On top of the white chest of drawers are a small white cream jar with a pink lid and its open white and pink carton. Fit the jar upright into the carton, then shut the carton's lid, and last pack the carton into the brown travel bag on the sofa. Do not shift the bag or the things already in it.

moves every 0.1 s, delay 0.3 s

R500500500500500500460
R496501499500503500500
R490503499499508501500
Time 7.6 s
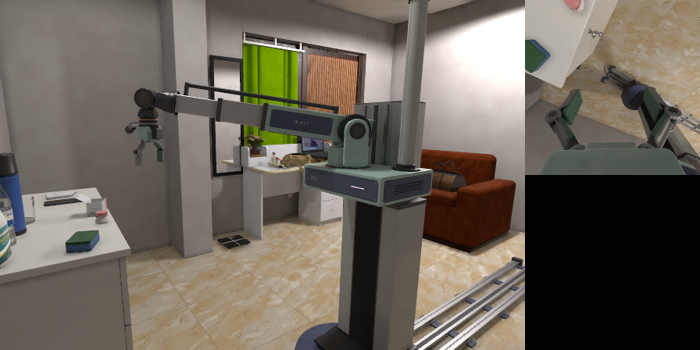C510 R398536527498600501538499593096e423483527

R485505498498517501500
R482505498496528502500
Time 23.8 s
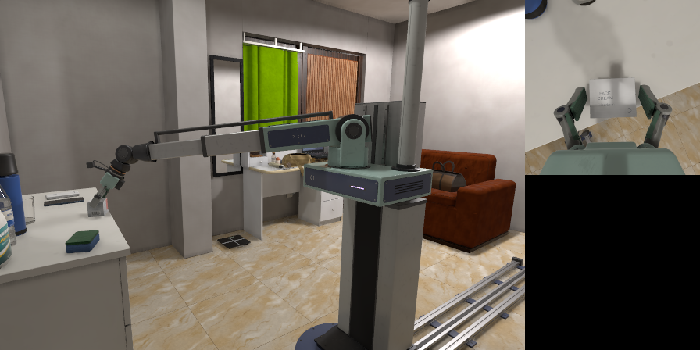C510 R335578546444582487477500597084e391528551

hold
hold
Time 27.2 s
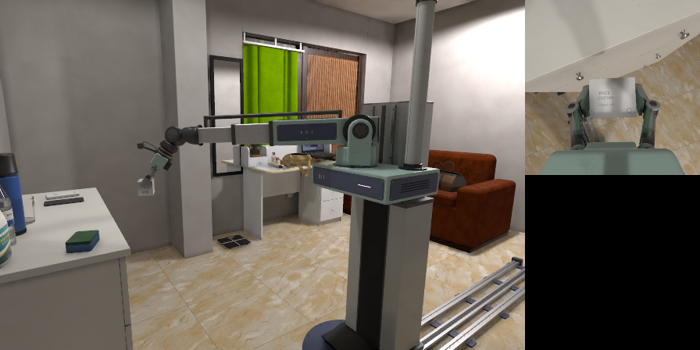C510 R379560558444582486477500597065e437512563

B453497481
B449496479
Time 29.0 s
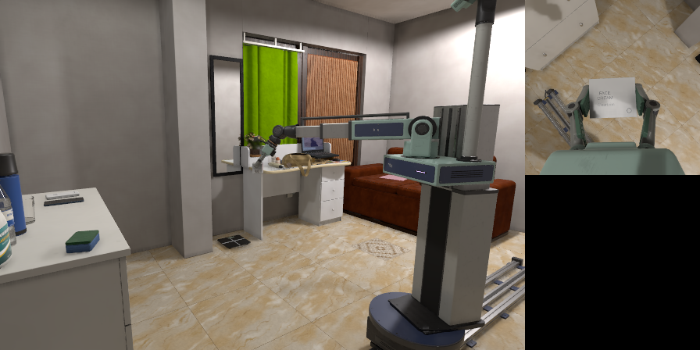C510 R495560693443582505510501599065e550512678

B435470471
B437469472
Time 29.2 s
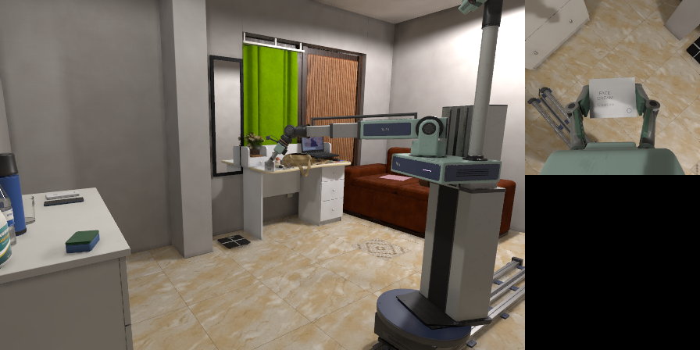C510 R513560711443582508515501599065e567512693

B439468473
B442468473
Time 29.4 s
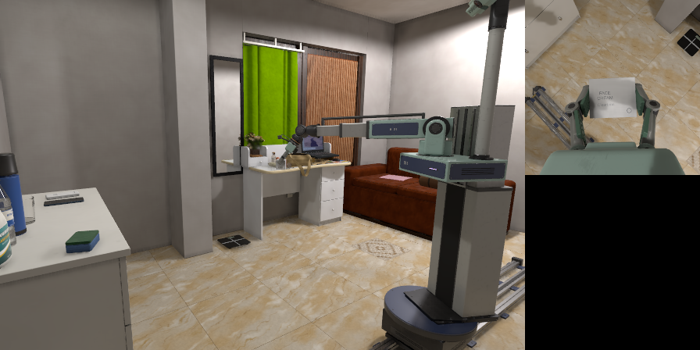C510 R531560728443582510519501598065e584512708

B444468474
B447469475
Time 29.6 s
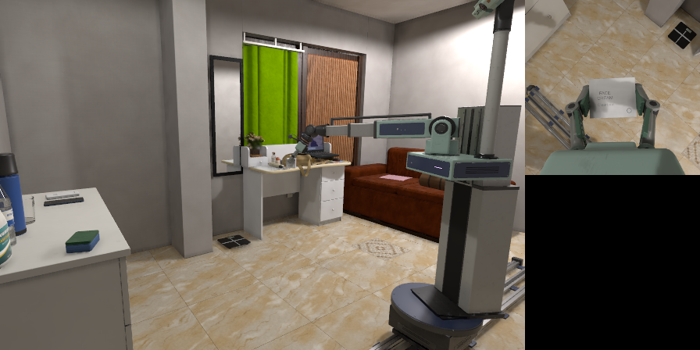C510 R548560745444582513523501597065e601512723

B450469477
B454469478
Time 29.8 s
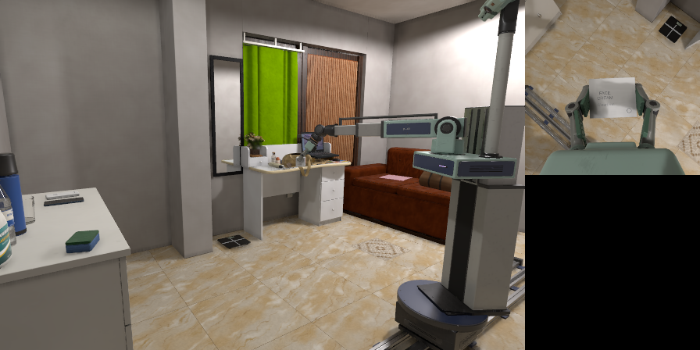C510 R561560757444582515526501597065e616512736

B457470479
B460472479
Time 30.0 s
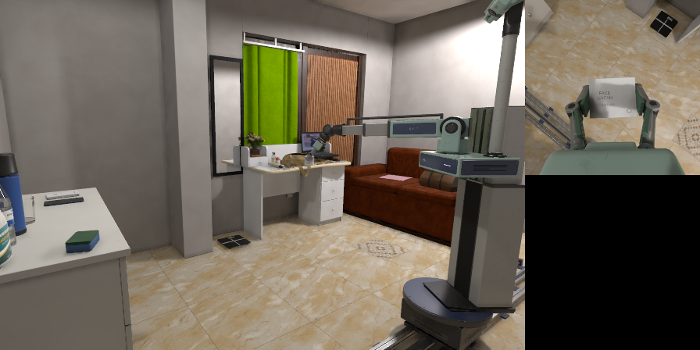C510 R581560775445582517531501595065e632512749

B463474481
B467476483
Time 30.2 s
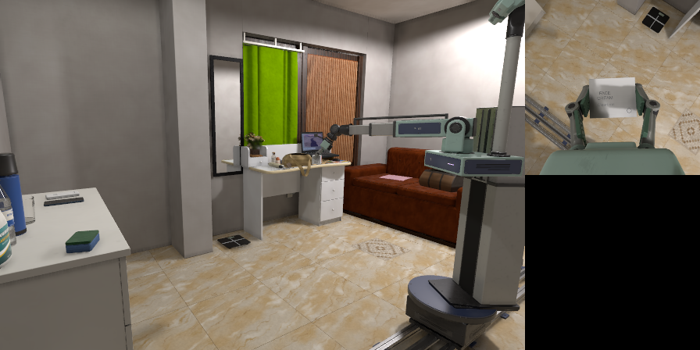C510 R596560788446582519534501594065e645512760

B471477485
B474479486
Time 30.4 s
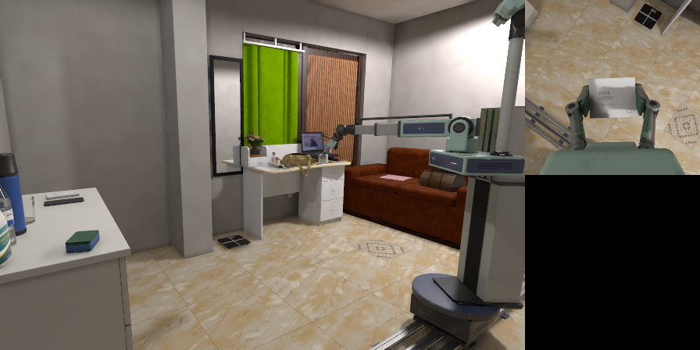C510 R609560799446582521537501593065e658512770

B477481487
B480484489
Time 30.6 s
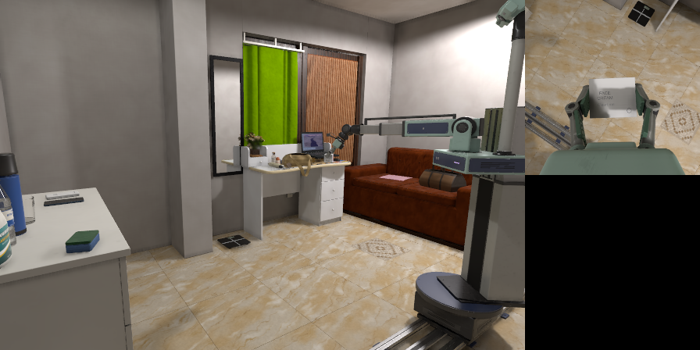C510 R618560806447582522539501592065e668512778

B483487491
B487489493
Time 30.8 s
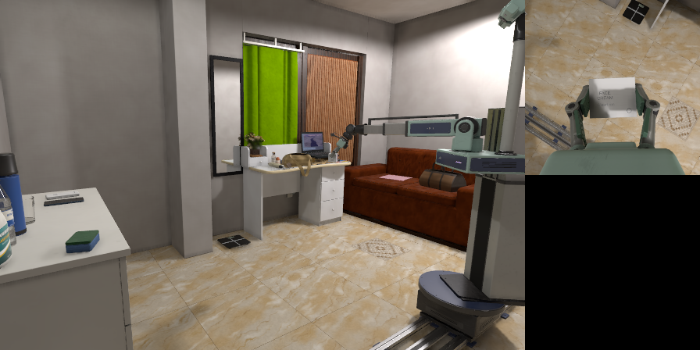C510 R630560816447582523542501591065e677512785

B491491495
B494494497
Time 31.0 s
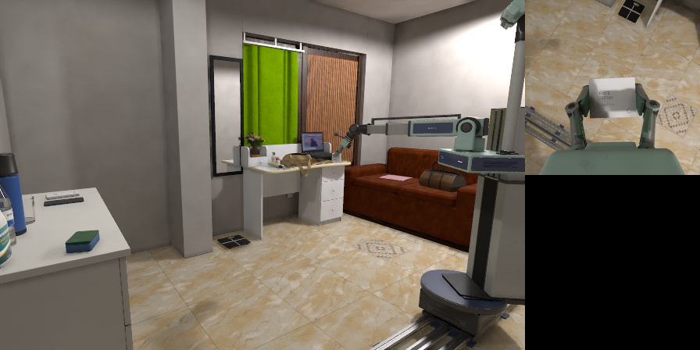C510 R637560822448582524543501590065e684512790

hold
B498499499
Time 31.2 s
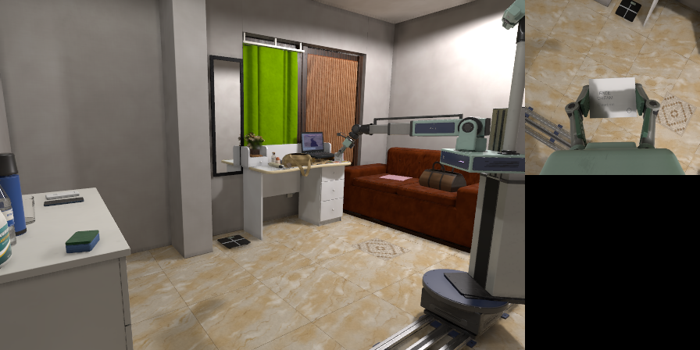C510 R642560825448582525544501590065e688512793

B497497498
B493494496
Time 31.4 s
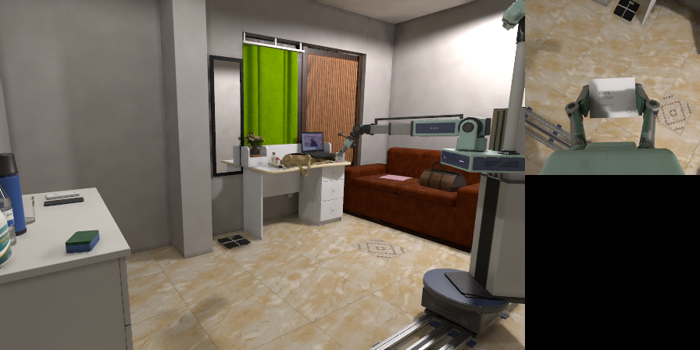C510 R644560828448582525545501590065e691512795

B489491494
B487487492
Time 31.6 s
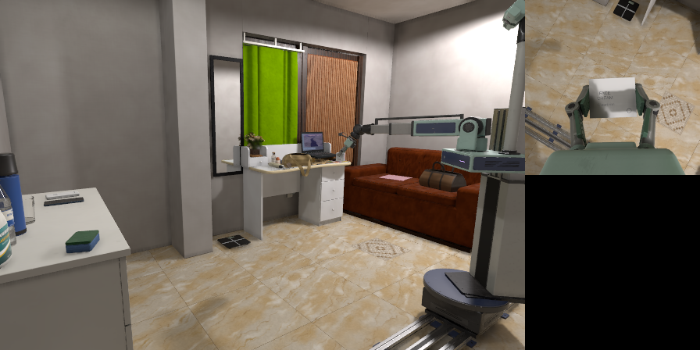C510 R645560828448582525545500589065e691512795

B484484490
B480482489
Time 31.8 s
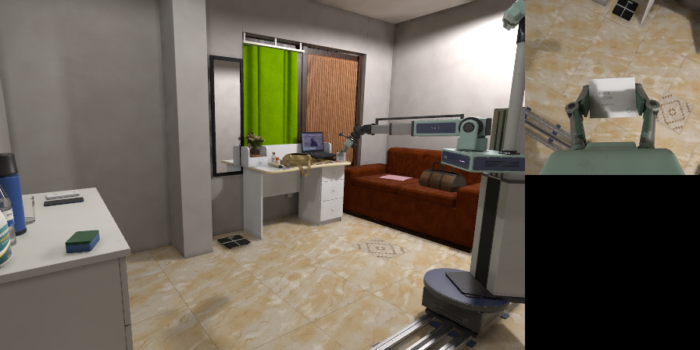C510 R646560829448582526545500589065e693512797

B477479487
B475476486
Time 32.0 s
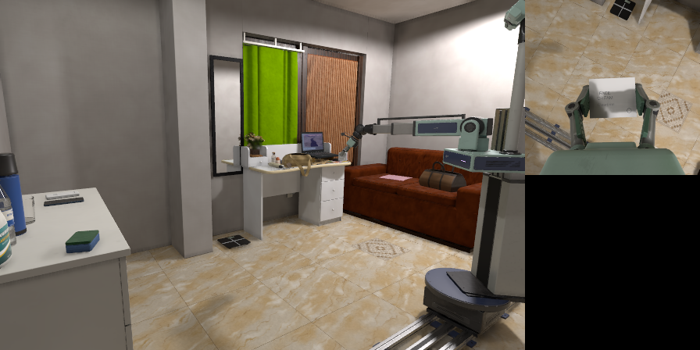C510 R652560834449582526546500589065e698512800

B472473484
B469470482
